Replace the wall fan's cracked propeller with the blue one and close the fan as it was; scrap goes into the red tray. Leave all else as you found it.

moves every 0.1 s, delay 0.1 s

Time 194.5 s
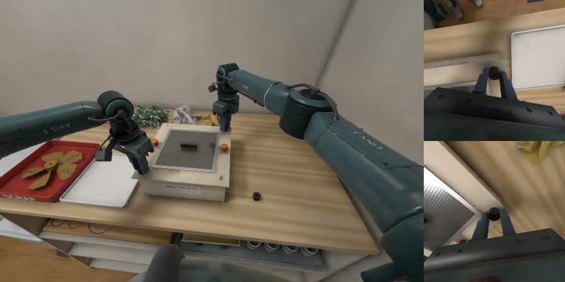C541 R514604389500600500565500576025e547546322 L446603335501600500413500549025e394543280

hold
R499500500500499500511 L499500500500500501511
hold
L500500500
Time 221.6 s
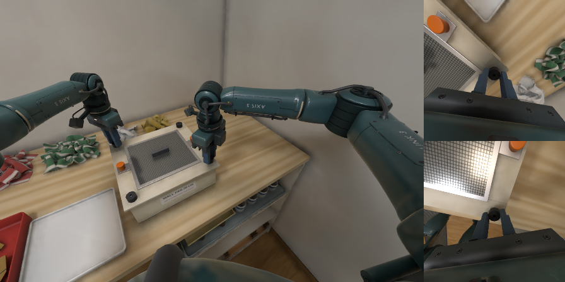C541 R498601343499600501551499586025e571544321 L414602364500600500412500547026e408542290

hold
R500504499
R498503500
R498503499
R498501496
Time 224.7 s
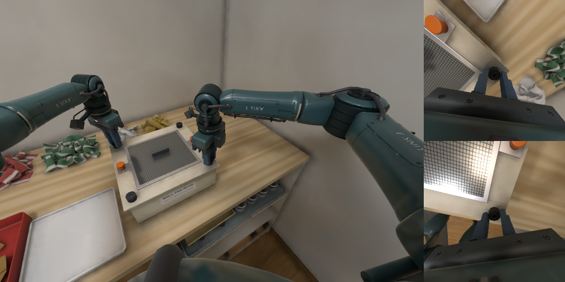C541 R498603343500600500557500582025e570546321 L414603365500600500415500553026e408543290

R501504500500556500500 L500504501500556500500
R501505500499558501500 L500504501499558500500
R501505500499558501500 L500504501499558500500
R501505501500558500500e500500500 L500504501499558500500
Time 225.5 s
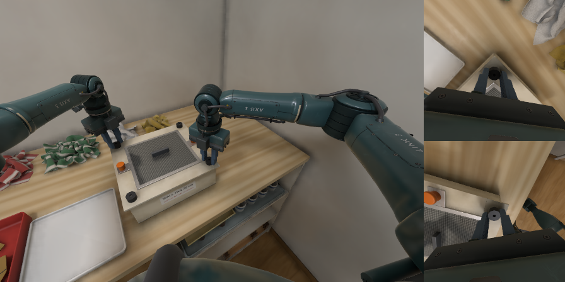C541 R498603343499600500575500434025e571547321 L414603365500600501562499578026e408544289

R502504500500558499500 L500504500499559501500
R502504500499558499500 L500504500499559501500
R502504500499559499500 L500504500499558501500
R502504499499559500500 L500504500499558501500
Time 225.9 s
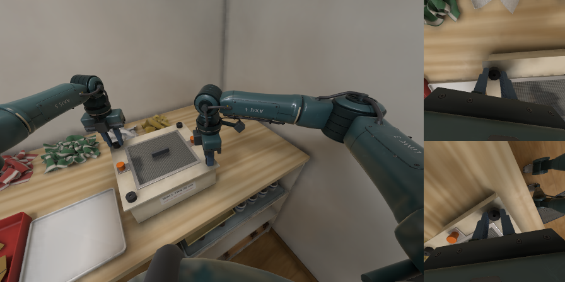C541 R498604343499600501498501400025e570548321 L414603365501600501600499503026e408544289

R502504499499558500500 L499504500499559501500
R502504499499558500500 L499504500499559501500
R502504499498559500500e500501500 L499504500499558501500
R502503499498559500500 L499504500499558501500
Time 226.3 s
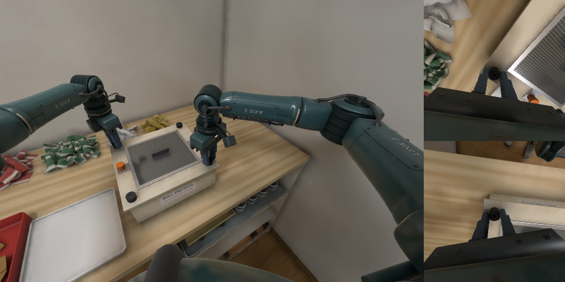C541 R498604343500600501422501437025e570549321 L414603365501600500567500425026e408544290

R502503499499558500500 L499503500499558501500
R502503499499558500500 L499503500500559501500
R502502499499559500500 L499503500500559500500
R502502499499559501500 L499503500499558501500
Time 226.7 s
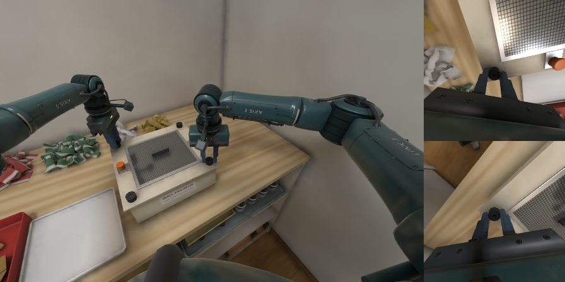C541 R498604343500600501402500519025e570550321 L414603364500600500486501401026e408544289

R502502499499558501500 L499502501499558501500
R501502499499558501500 L499502501499559500500
R501501499499558500500 L499502501499558500500
R501501499499555500500 L499501501500554501500
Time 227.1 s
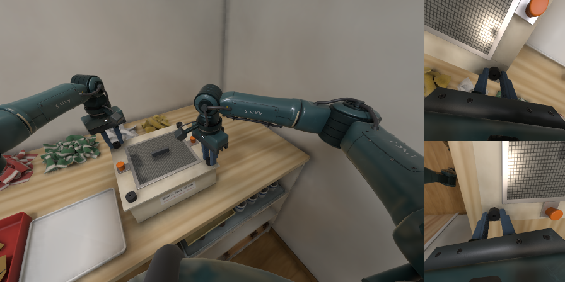C541 R498604343500600500451500587025e570552320 L414603364501600500415501447026e408544290

R501501499499535500500 L499501501500534501500
L499501501500513501500
hold
hold
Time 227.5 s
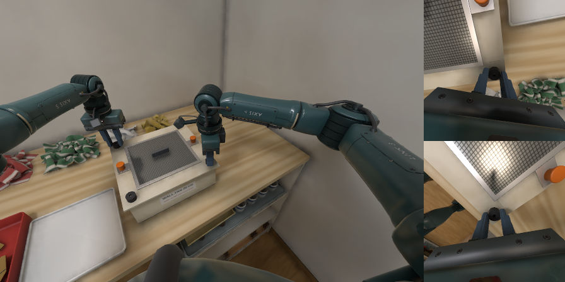C541 R498604343500600500490500600025e570553320 L414603364501600500401501485026e408544289

R501501499499500500511 L499501501500500501510
hold
hold
hold
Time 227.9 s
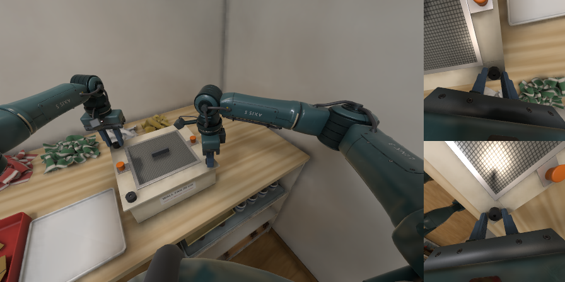C541 R498604343500600500490500600036e570553320 L414603364500600500401500485036e408544289

R500500500500496500500 L500501500500496500500
R500500500500476500500 L500500500501475500500
R500500501500453500500 L500500500501453500500
R500499501500443500500 L500500500500443500500
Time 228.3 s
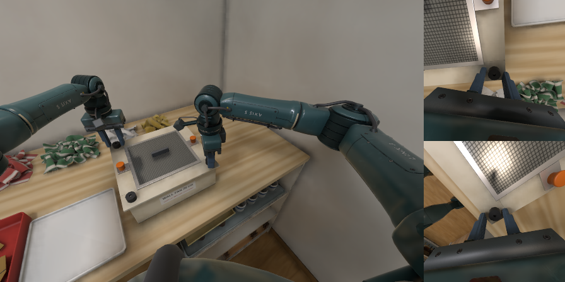C541 R498604343500600499466501594036e570552320 L414603364500600500408500461036e408544289

R500499500501441500500 L501500500500441500500
R500500500501440500500 L501500500501440500500
R500500500500440500500 L499500500501440500500
R500500500500440500500 L499500500501440500500
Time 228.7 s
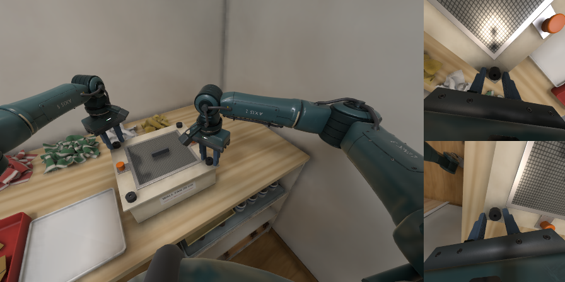C541 R498604343500600500405500532036e570551320 L414603364500600500473500404036e408544289

R500500500500440500500 L501500500500440500500
R500500500500441499500e499493501 L501500500500441500500
R500500500500441499500 L500500500501441500500
R500500500500440500500 L499500500501440500500
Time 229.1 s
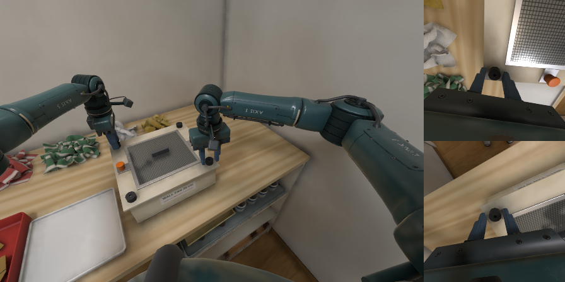C541 R498604343501600500416500446036e570549320 L414603364500600500558500419036e408544289

R500500500500440500500 L499500500501440500500
R500500500500441500500 L501500500501441500500e499496500
R499500500500441500500 L500500500501441500500
R500500500500440500500 L500499500500440500500
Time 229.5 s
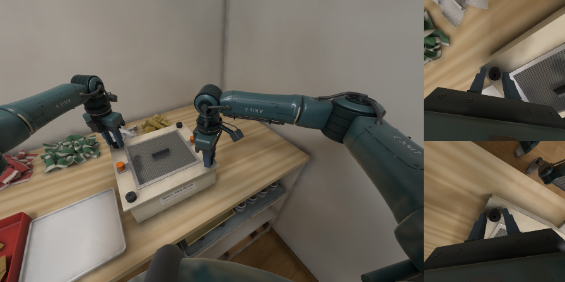C541 R498604343500600500490500401036e570548320 L414603364500600500600500495036e408544289

R500500500500440500500 L500501500500440500500
R500500500500440500500 L501501500501440500500
R500500500500441500500 L500500499501441500500
R500500500500441499500 L499499499500441500500
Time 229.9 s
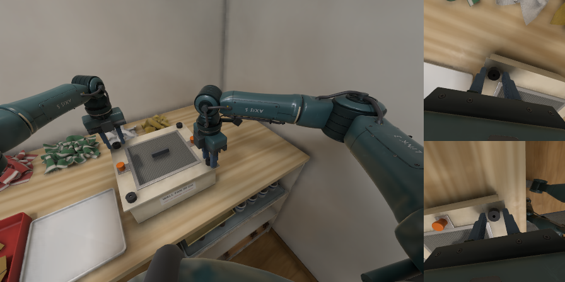C541 R498604343500600500572500430036e570547321 L414603364500600500566500575036e408544289

R500500500500440499500 L500500500500440500500
R500500500500440500500 L501500501501440500500
R500499501500445500464 L500500500501445500464
R500499500500466500500 L499500500500465500500
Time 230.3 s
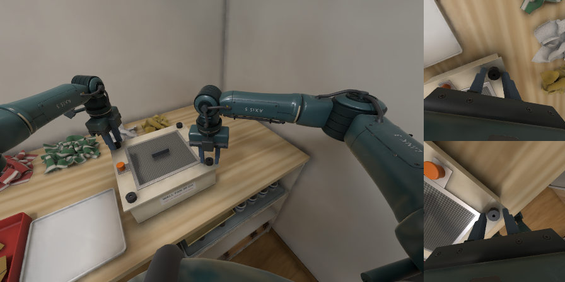C541 R498604343500600500599500512036e570547321 L414603364500600500483500599035e408544289

R500500500500487500500 L500500500
hold
R501501500500505500500 L500500500500504500500
R501501500500526500500 L500500500500525500500
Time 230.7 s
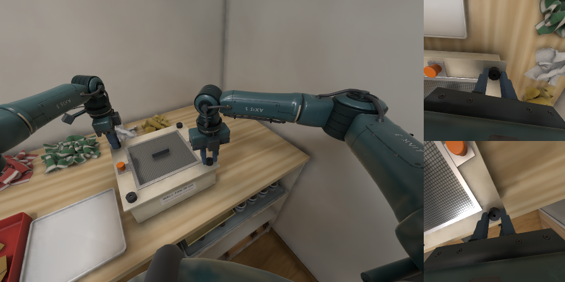C541 R498604343500600500595500532026e570547321 L414603364500600500464500593026e408544289

R501501500500548500500 L500500501500548500500
R501501500500558500500 L500500500500558500500
R501501500499560500500 L500500500499559500500
R501501500500561500500 L500500500499560500500
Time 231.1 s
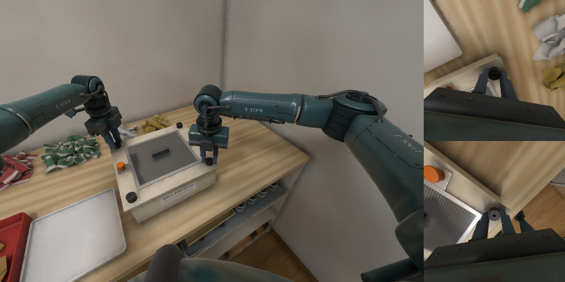C541 R498604343500600500593500464026e570548321 L414603364500600500532500595026e408544289

R501501500500561500500e501498500 L500500500499560500500
R502501500500560500500 L500500500499560501500
R502501500500560500500 L500500500499559501500
R502501500500561500500 L500500500499559501500
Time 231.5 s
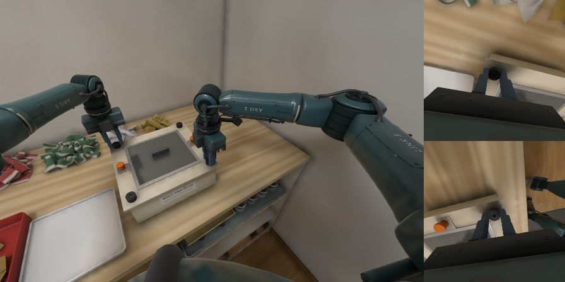C541 R498604343500600500531500405026e570547321 L414603364501600500594499534026e408544289

R502501500500561500500 L500500500500560501500
R502501500500561500500 L500500500500560501500
R502501500500561500500 L499500500500560501500
R502501499500561500500 L499500500500560501500
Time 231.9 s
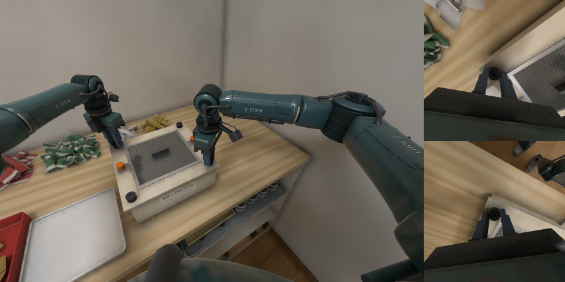C541 R498604343500600500444500417026e570548320 L414603364501600500585500448026e408544289

R502501499500561500500 L499500500499559501500
R502501499499560500500 L499500500499559501500
R502501499499560500500 L499500500500560500500
R501501499499561500500 L499500500500560500500
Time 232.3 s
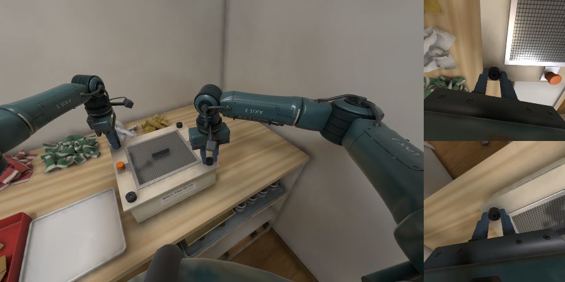C541 R498604343500600501400500492026e570550320 L414603364500600500512500401026e408544289

R501501499499561500500 L499500500499559500500
R501501499499561500500 L499500500499559500500
R501501499499560501500 L499500501500560501500
R501501499500560501500e501500500 L499500501500560501500
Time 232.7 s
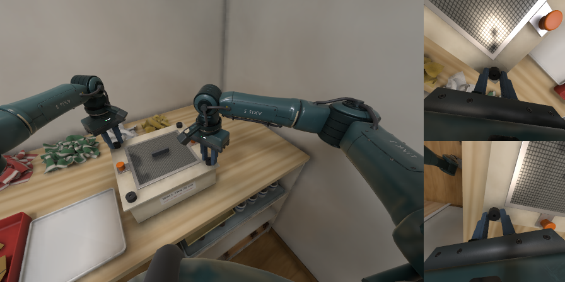C541 R498604343500600500432500573026e570552320 L414603364501600500430500429025e408544289

R501501499500557500500 L499500501500555501500
R501501499500536500500 L499500501500535501500
R501501500500513500500
hold
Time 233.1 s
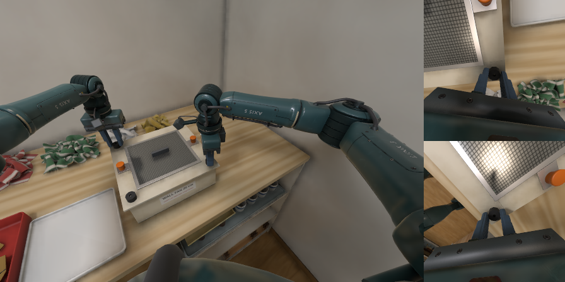C541 R498604343500600500490500599026e570552320 L414603364501600500401501486025e408544289

hold
R501501500500501500510 L499500501500500501511
hold
L500500501
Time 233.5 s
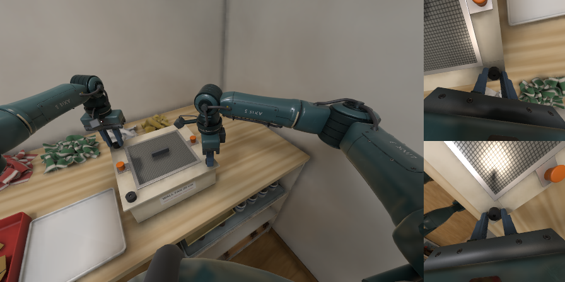C541 R498604343500600500491500600036e570552320 L414603364500600500401500486036e408544289

hold
R500500499500486500500 L500500500500486500500
R500500500500462500500 L500500500501462500500
R500500500500446500500 L500500500501446500500
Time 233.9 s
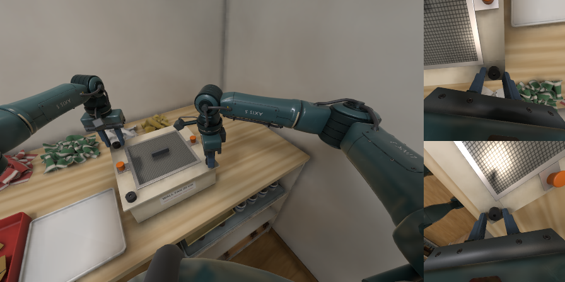C541 R498604343500600500465500594036e570551320 L414603364500600500408500461036e408544289

R500500500500442500500 L500500500500441500500
R500500500500441500500 L500500500500441500500
R500500500500440500500 L501500500501441500500
R499500500501440500500 L500500500501440500500
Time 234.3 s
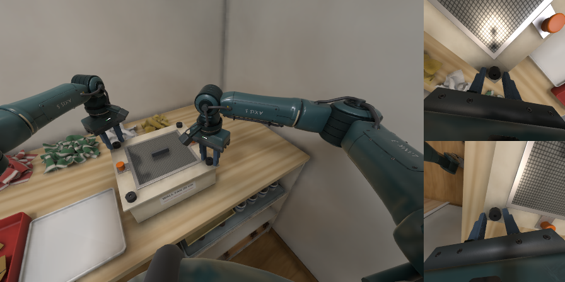C541 R498604343500600499405500532036e570550320 L414603364500600500472500404036e408544289

R499499500501441500500 L500500500501440500500
R500500500500441499500 L500500500501441500500
R500500500500440499500 L500500500501441500500
R500500500500440500500 L500501500501440500500e500496501
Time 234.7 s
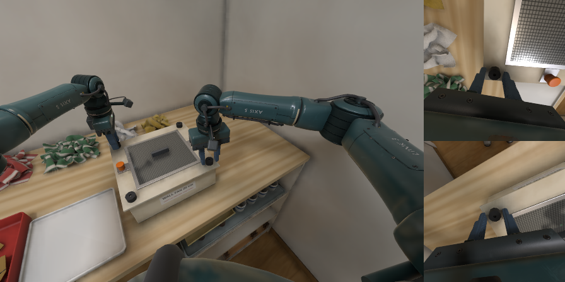C541 R498604343501600500416500446036e570549320 L414603364500600500558500419036e408544289

R500500500500440500500 L500500500500440500500
R500500500500440500500 L500499500501440500500
R500500500500441500500 L500500500501440500500
R500500500500441500500 L499500500501441500500
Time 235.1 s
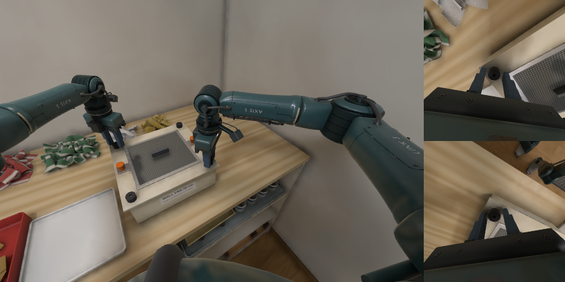C541 R498604343500600500490500400036e570548321 L414603364500600500600500496036e408543289

R500500500500440500500 L500500500501441499500
R500500500500440500500 L500500500500440500500
R500500500500441500500 L500501500500440500500
R500500500500441499500 L501501500501441500500
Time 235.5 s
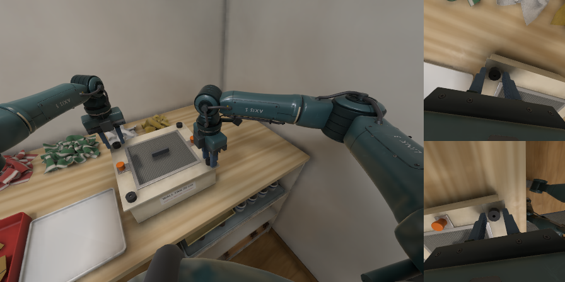C541 R498604343500600500572500430036e570548321 L414603365500600500566500575036e408543290

R500500500500440499500 L500500500501441500500
R500500500500440500500 L500500500500440500500
R500500501500441500500 L500500500500440500500
R500500500500454500465 L500500500500454500464
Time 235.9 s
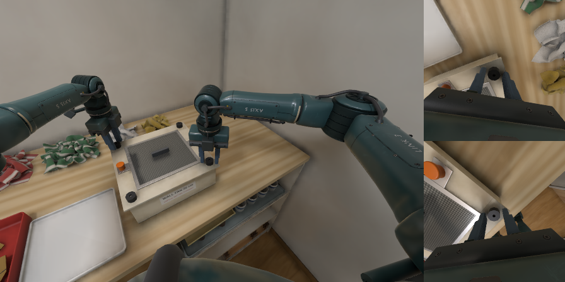C541 R498604343500600500599500512036e570547321 L414603364500600500482500598036e408543290

R500500500500477500500 L499500500500478500500
L500500500500494500500
hold
hold
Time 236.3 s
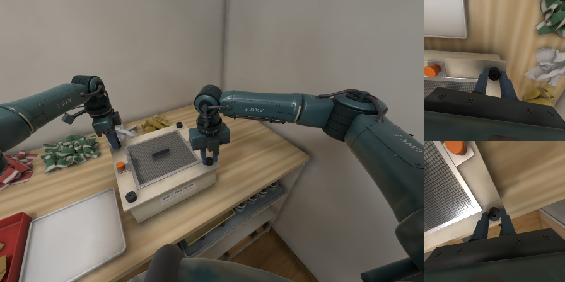C541 R498604343500600500595500532026e570547321 L414603364500600500463500593025e409543290

hold
R501500501500514500500 L500500500501514500500
R501500501500538500500 L500500500500538500500
R501500501500554500500e501497500 L500500500500554500500
R501500501500560500500 L500500500500559500500
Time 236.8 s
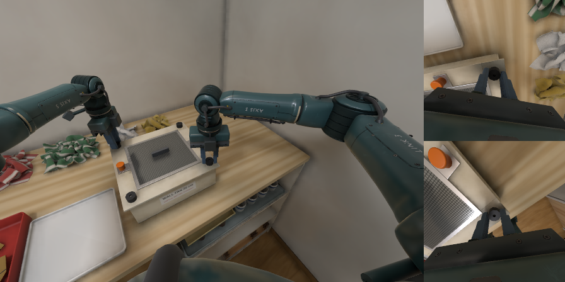C541 R498604343500600500599500486026e570546321 L414603364500600500510500599025e408543289

R501500501500561500500 L500500500499559500500
R501500501500561500500 L500500500499560501500
R501500501500561500500 L500500500500560501500
R502500500500561500500 L500500500499560500500
